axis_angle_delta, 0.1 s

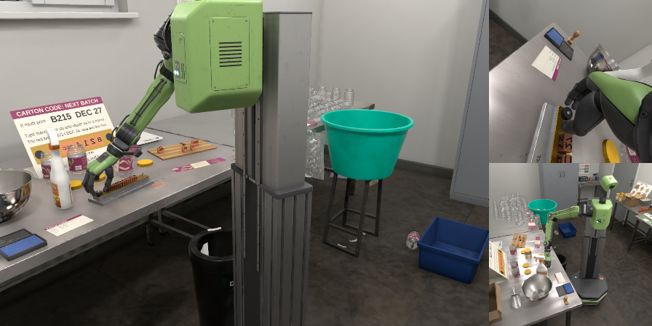R 279 -502 47, 13 -17 -98, 96 26 9, 30, tips 14 24 124, 24 69 125, 6 69 125, -10 40 66. Base. Camera 450 919 614, -44 -83 -33, -88 47 -1

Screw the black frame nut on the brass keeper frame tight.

position: -0.1 0.0 0.0; rotation: -0.22 0.89 -0.41 0.2; gripper: 3.1; thumb: 0.2 -0.1 0.1; index: 0.0 0.0 0.0; middle: 0.0 0.1 0.0; ring: 0.0 0.0 0.0
base: 0.0 0.0 0.0
